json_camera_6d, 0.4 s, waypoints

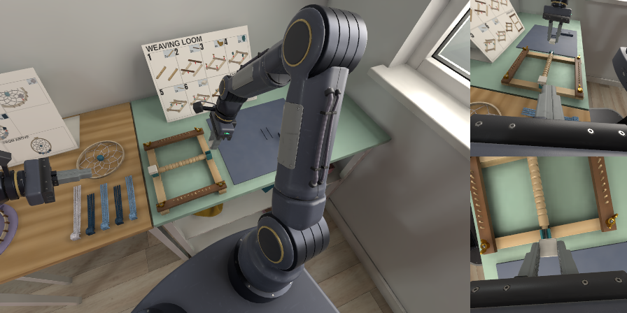R -76 -49 765, -33 61 72, -27 -79 55, 26. L -405 46 597, 79 -15 59, 50 72 -49, 0. Base. Head -35 56. Camera 702, 0 -56 -83
{"right": {"position": [-0.076, -0.049, 0.765], "rotation": [-0.902, 0.013, -0.431, -0.272, -0.791, 0.548], "gripper": 0.026}, "left": {"position": [-0.405, 0.046, 0.597], "rotation": [0.356, -0.681, -0.640, 0.497, 0.718, -0.487], "gripper": 0.000}, "base": [0.000, 0.000, 0.000], "head": [-0.610, 0.976]}

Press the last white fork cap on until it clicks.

{"right": {"position": [-0.092, -0.030, 0.775], "rotation": [-0.854, 0.080, -0.515, -0.379, -0.773, 0.509], "gripper": 0.000}, "left": {"position": [-0.405, 0.046, 0.597], "rotation": [0.355, -0.681, -0.640, 0.498, 0.717, -0.488], "gripper": 0.000}, "base": [0.000, 0.000, 0.001], "head": [-0.608, 0.976]}
